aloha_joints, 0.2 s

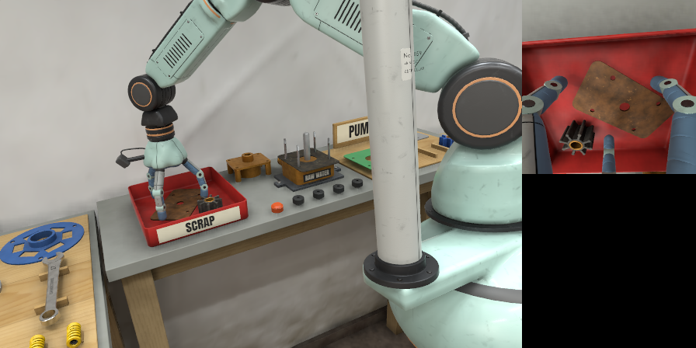R joints -41 45 79 -6 51 78, 433 393 25, -1 0 -100, 84 -55 -1, 125, tips 0 -71 147, 61 35 147, -61 35 147. Torso joints 280. Base. Camera -411 515 408, 86 -35 -38, -41 -91 -9
[-0.716, 0.784, 1.376, -0.105, 0.892, 1.355, 0.88, 0.000, -0.071, 0.147, 0.061, 0.035, 0.147, -0.061, 0.035, 0.147, 0.280, 0.000, 0.000, 0.000]

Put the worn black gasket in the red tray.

[-0.719, 0.720, 1.370, -0.100, 0.962, 1.349, 1.00, 0.000, -0.081, 0.147, 0.071, 0.041, 0.146, -0.071, 0.041, 0.146, 0.280, 0.000, 0.000, 0.000]
